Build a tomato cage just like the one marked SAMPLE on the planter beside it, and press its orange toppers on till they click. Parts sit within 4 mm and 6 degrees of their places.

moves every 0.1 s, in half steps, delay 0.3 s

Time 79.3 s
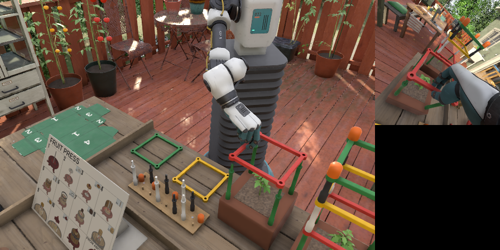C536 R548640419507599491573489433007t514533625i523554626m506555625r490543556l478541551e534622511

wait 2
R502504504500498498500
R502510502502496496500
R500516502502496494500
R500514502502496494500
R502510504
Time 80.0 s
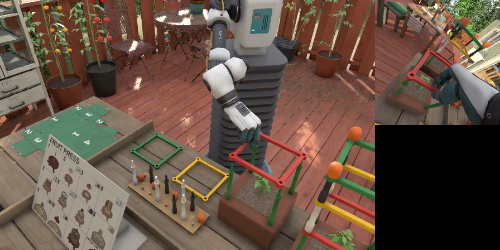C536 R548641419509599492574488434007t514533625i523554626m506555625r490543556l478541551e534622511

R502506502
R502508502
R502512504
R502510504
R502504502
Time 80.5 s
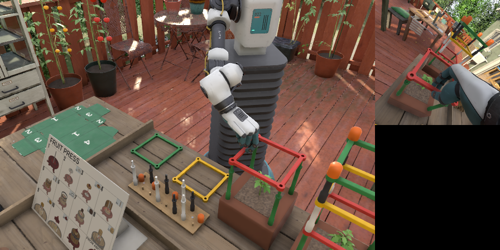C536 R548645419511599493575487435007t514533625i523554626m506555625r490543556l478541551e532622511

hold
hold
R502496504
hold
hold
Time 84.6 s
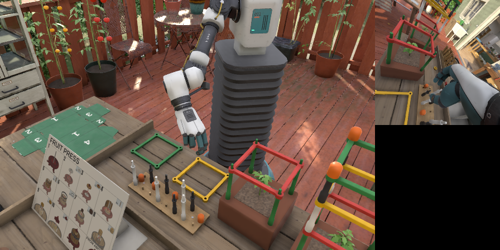C536 R503654429506600495538493408030t515524625i524570626m507569625r490540566l479539560e504632528

R390532527504534504500
R390532529504536504500
R388530529502536504500
R390530529502534504500
R398536526502530504500
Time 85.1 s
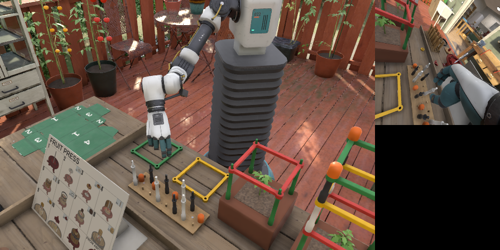C536 R476662435503600497511497401030t515524625i524570626m507569625r490540566l479539560e492630536

R414546523504526502500
R441554515502520502500
R471558508
R492558505500504502500
R500558504
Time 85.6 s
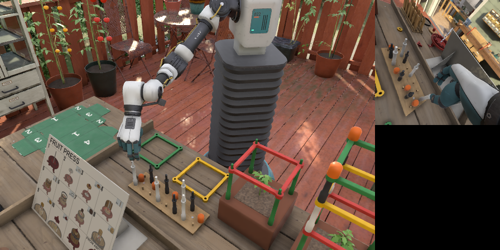C536 R451672441501600500485500401030t515524625i524570626m507569625r490540566l479539560e488627537

R502552502
R504546502
R502530502
R504516504
hold
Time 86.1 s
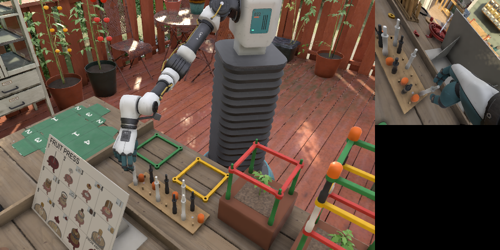C536 R448688441500600500482500402030t515524625i524570626m507569625r490540566l479539560e492628534

hold
hold
hold
hold
Rt500506500i500494500m500495500
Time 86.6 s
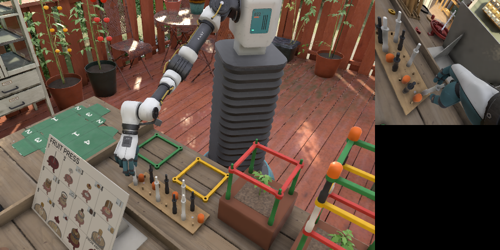C536 R448691441500600500482500402030t515524625i524570626m507569625r490540566l479539560e493628533

hold
Rt500506500i500494500m500495500
Rt500505500i500494500m500495500
Rt500505500i500494500m500495500
Rt500505500i500494500m500494500
Rt500505500i500494500m500494500
Ri500494500m500494500
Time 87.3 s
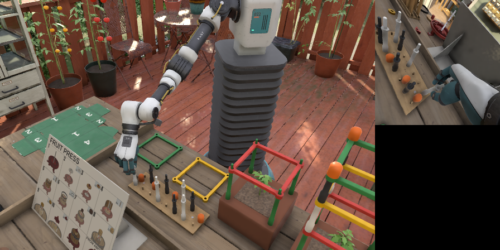C536 R448691441500600500482500402011t515533625i524559626m507560626r490540566l479539560e493628533

Rt500500499i499499499m500497499
Rt501507498i499497499
Rt501512496i499496498m499497498r500501498l500500498
Rt501515496i499493498m499496498r500500497
R502492504m499495497r500500497l501500497
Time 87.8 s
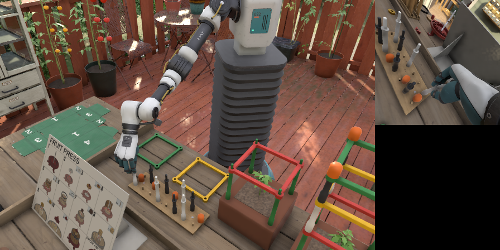C536 R448691441500600500482500402007t515534625i524557626m507556626r490540566l479539560e493628533

R502472504r500500497
R502448504i498492497m500494497r500500497l501501497
R502420502m500495498r500500497
R508406503
R522396502500496500500r500501497l500500498
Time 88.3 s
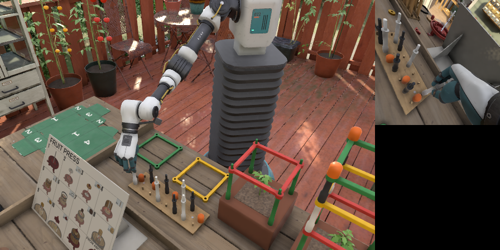C536 R448686441500600500482500402005t515537625i525556626m506556625r490540562l479539556e492629535

R544400500500494500500
R570410498500490500500
R592426497500488498500t502512496r500501498l500501498
R608436495500486498500
R614442493498484498500
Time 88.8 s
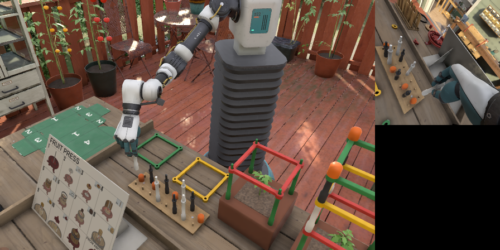C536 R458663441499600500486500401005t514536625i524556626m506556625r490541558l479540553e487628540

R616446495500484500500r499501499l500501499
R616446495500484500500
R614446495500484500500
R614444493498484500500
R614444493500484498500
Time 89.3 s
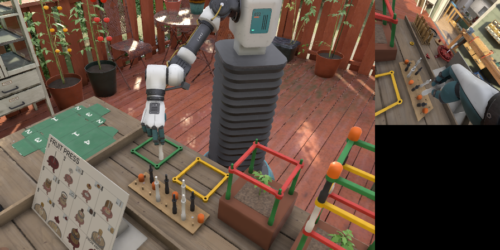C536 R485650439500600499499499400005t515536625i524556626m506556625r490542556l478542551e494633537

R616444493500484498500
R616444495500484500500
R616446495498484500500
R616444495498484500500
R616444495500486500500
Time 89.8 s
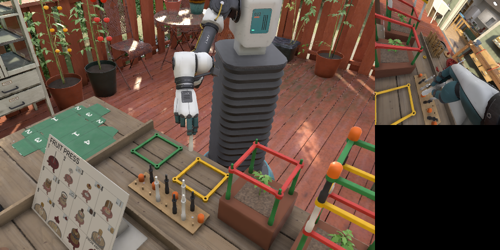C536 R512638437500600498512498401005t515536625i524556626m506556625r490542556l478542551e512635527

R616444495500486500500
R616446495500484500500
R614446495500484500500
R612448495500484500500
R604464496498486500500
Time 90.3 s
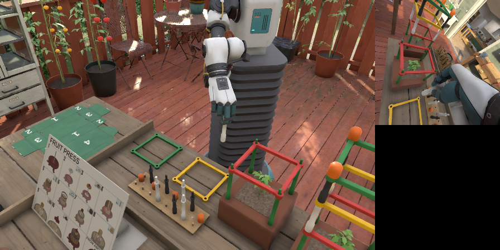C536 R539625435501600498524498403005t515536625i524556626m506556625r490542556l478542551e537631518

R590486497498488500500
R560512499500492500500
R528528502
R506526504
R500512502
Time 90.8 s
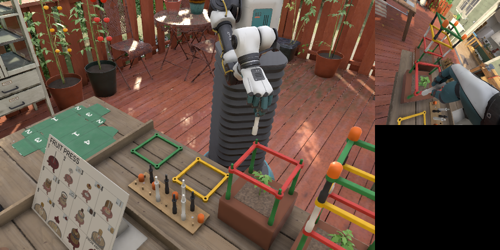C536 R559621434501600497533497406005t515536625i524556626m506556625r490542556l478542551e556625515

hold
R504498502
hold
hold
hold
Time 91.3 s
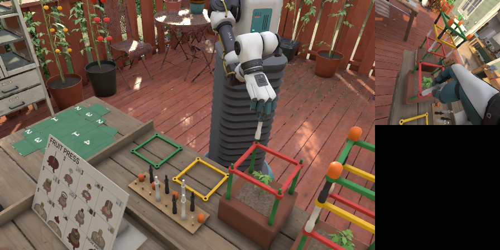C536 R560625434501600498534497406005t515536625i524556626m506556625r490542556l478542551e556627517

R500500504
R500504504
R502510504i498491497r500501500
R502514504
R502518504
R502516502
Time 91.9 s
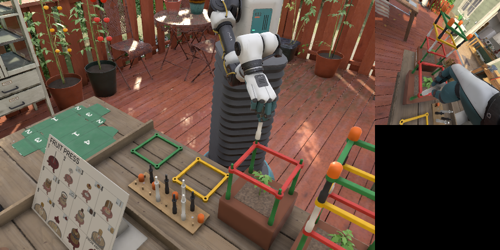C536 R560626434501600498534497406005t515536625i524556626m506556625r490542556l478542551e556628517

R502516502
R502514502
R502508504
R502502504
hold
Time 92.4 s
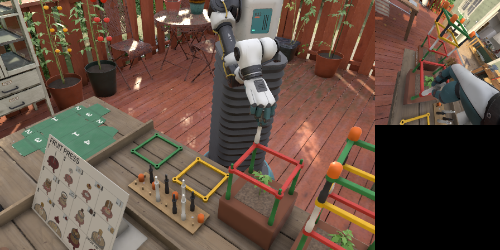C536 R560630434501600498534497406005t515536625i525556626m506556625r490543556l478542551e556630519

R502502502
R502502502500500500500
hold
hold
Rt501506498i498496498m500498499
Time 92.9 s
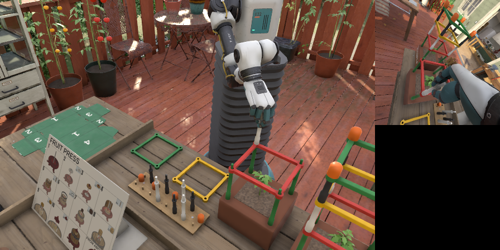C536 R560631434501600497534497406004t515536625i525556626m506556625r490543556l478542551e556631520

Rt500501500i500500501m500499500
Rt500498500i500502500m500502500
Rt500496500i500504500m500505500
Rt500490500i500512499m500511500r500499502l500499501
Rt501490500i500513499m500512500r500498504l501497503
Rt501494500i499508499m500507500r500499503l501498505
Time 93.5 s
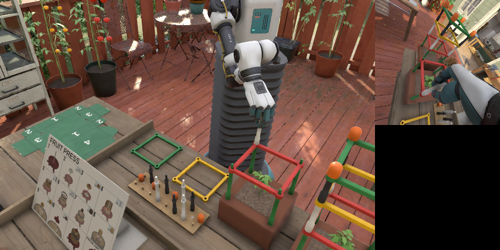C536 R560631434501600497534497406009t514533625i525558626m506558625r490543556l478542551e556631520

Ri499502500m500502500r500499506
Rt500501500l500500502
Ri500499500r500499505l500501503
R502486502r500500502
R502466502r500500502l500500502
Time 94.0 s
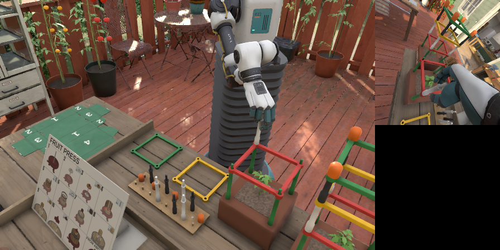C536 R560632434501600497534497406028t515525625i524569626m506568625r490541563l479539556e556631520

R502446502l500500501
R502434502l500500501
R500432504l501500501
R496428504
R474440504500504500500
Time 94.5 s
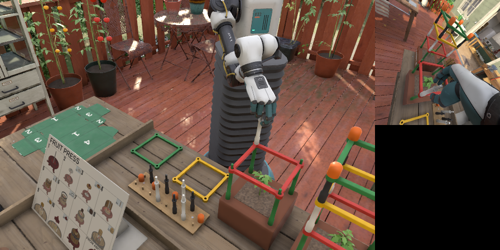C536 R560622434501600497534497406027t515526625i524568625m506568625r490540566l478540559e556627517

R440460507500508500500l500499501
R408486509500512500500
R391506511500514500500
R393518511502514500500
R400518510502512500500
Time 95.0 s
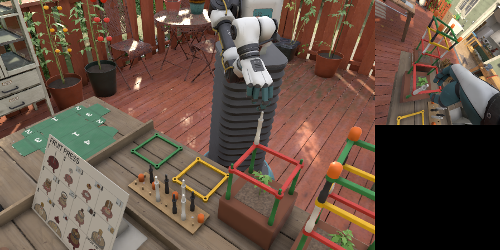C536 R547613435501600497528497404027t515526625i524568625m506568625r490540566l479539560e548622512

R418514509500510500500
R437510509500508500500
R462506507500506500500
R482500503
R498498502
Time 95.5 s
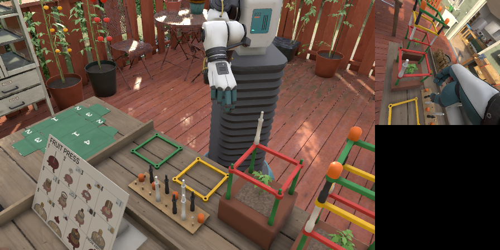C536 R527617437501600498520498402027t515526625i524568625m506568625r490540566l479539560e528626515

hold
hold
B503501504
B511503517
B522507534
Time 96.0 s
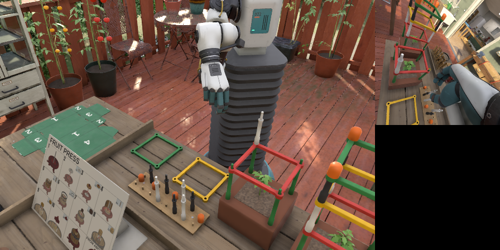C536 R525618437501600498519498402027t515526625i524568625m506568625r490540566l479539560e526627515

B531510548
B535512554
B534511552
B528509543
B517506527
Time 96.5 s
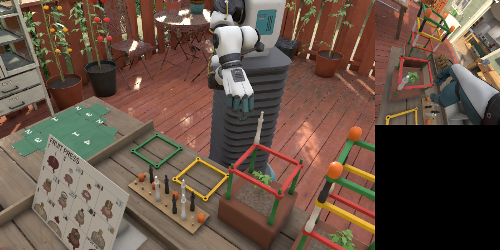C536 R554618417501600498533498406027t515526625i524568625m506568625r490540566l479539560e541626498

hold
hold
hold
hold
hold
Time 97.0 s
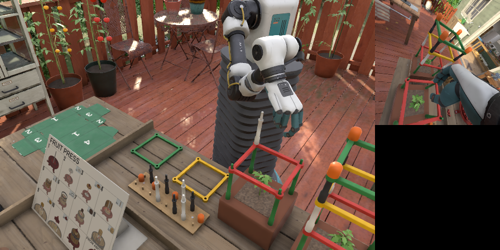C536 R567617411501600498539497408027t515526625i524568625m506568625r490540566l479539560e552627487

hold
hold
hold
hold
hold
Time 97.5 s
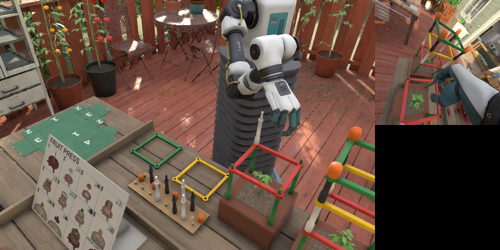C536 R568618410501600498539498408027t515526625i524568625m506568625r490540566l479539560e553627487

hold
R484508499
R464518497
R435534495500502500500
R417542493500502500500
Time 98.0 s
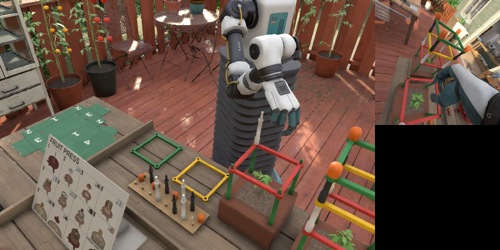C536 R567618410501600498539498408027t515526625i524568625m506568625r490540566l479539560e552627487

R405550492
R401554490500502500500
R399556490
R399556490500504502500
R399554490
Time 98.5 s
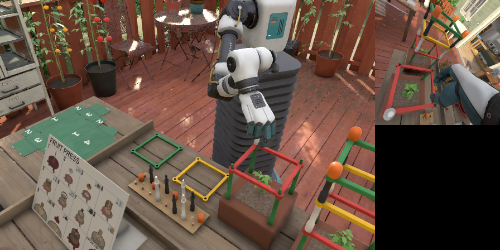C536 R545631407501600499538498407027t515526625i524568625m506568625r490540566l479539560e530630493

R399554490
R399554490500502500500
R399554490502504500500
R399554490
R403558492500502502500
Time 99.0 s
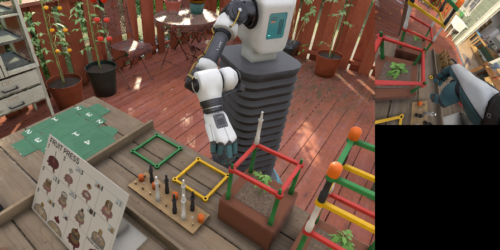C536 R520645404501600499536499407027t515526625i524568625m506568625r490540566l479539560e511627500

R413564493
R431572495498502502500
R454578498
R474582500500502500500
R490582501
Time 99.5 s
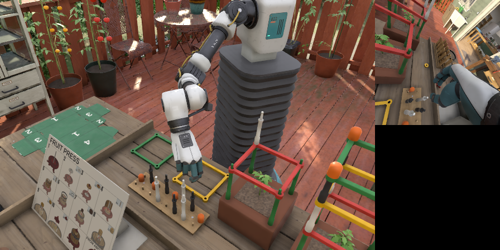C536 R500659402500600500535500406027t515526625i524568625m506568625r490540566l479539560e505623502

R500578502
R504580504
R502574504
R502564502
R502546502
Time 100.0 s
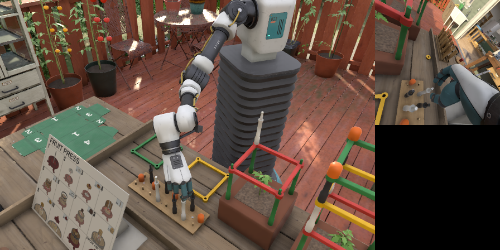C536 R497682402501600500534500406027t515526625i524568625m506568625r490540566l479539560e510626500

R502524502
R502508504
hold
hold
hold
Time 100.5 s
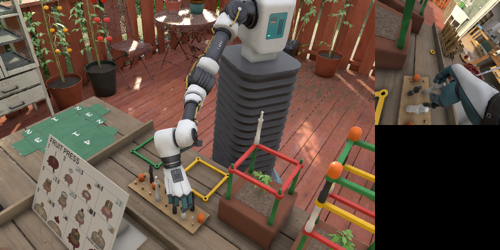C536 R496691401500600500534500406027t515526625i524568625m506568625r490540566l479539560e515625496

hold
hold
R502494506
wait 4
R504494502t500506500i500495500m500495500
R504494502500500502500
R504494502t500506500i500495500m500495500
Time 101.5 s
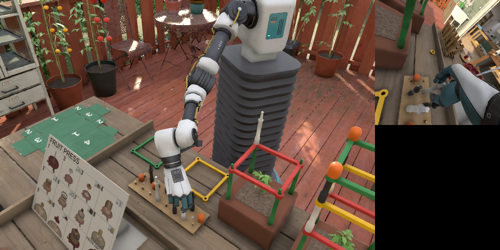C536 R496691401500600500534500406027t515526625i524568625m506568625r490540566l479539560e515626497

Rt500506500i500495500m500495500
Rt500505500i500495500m500495500
Rt500506500i500495500m500495500
Rt500506500i500495500m500495500
Rt500501499i500499500m500495500
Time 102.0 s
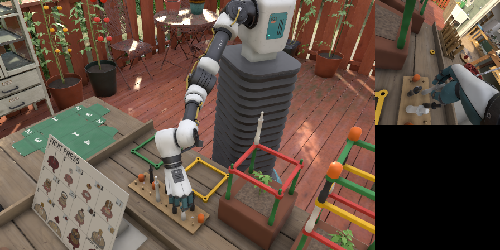C536 R497690401500600500534500406010t515535625i524560625m506560625r490540566l479539560e515626496

Rt500505498i499498499m500499499
R502492504t501510496i499496498m500498498r500500498l500501498
R502472504t501512497m500498498r500500497l501500497
R502446504t501510497r500500497l501501497
R500418504i499495498m500496498r500500497l501501497
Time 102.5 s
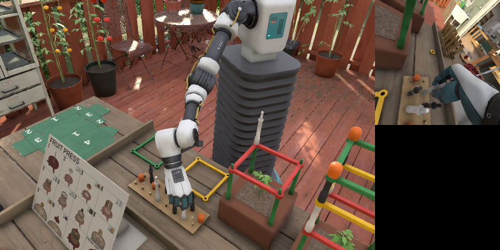C536 R497690401500600500534500406007t515536625i524558625m506558625r490540566l478539559e515626496

R502402504r500500497
R500394504r500500497l500500498
R502392504r500500497l500500498
R502392504l500500498
R502392504t501510497r500501497l500501498
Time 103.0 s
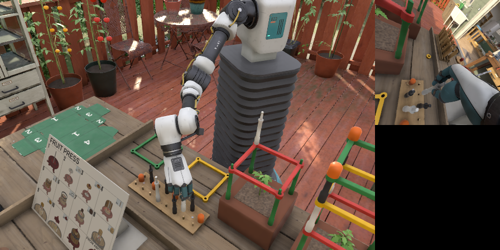C536 R497673401499600500534500406006t515537624i524558625m506558625r490540561l479540555e508625500

R502390504i499494499m500495498l500501498
R506390504l500501498
R518392505r500501499
R539396505t501511497i498494498m499495498
R565406509r499501499
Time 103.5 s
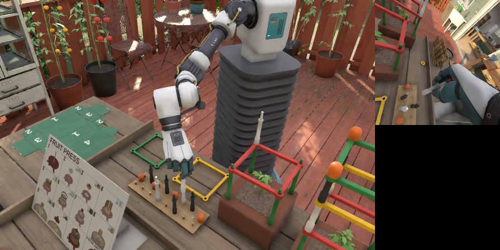C536 R497645401499600500534500406005t515537625i524558626m507558625r490541557l478541552e503618499

R591420511498500498500t501511496r499501499
R607434511t501512496
R613438511r500501499
R617444513i499493497
R619448513
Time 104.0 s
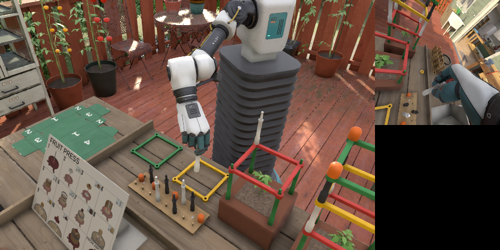C536 R513627403500600499533499406005t515538625i524558626m506558625r490542556l478541551e508617495

R621456512500498500500
R624460514
R626470514
R628478514498500500500
R628488514
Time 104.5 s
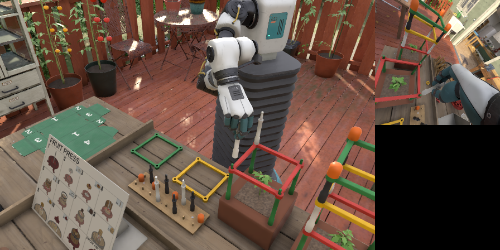C536 R544616405500600499534499406005t515538625i524558625m506558625r490543556l478541551e530621486

R628496514
R628500514
R626506514
R609518513
R587532511
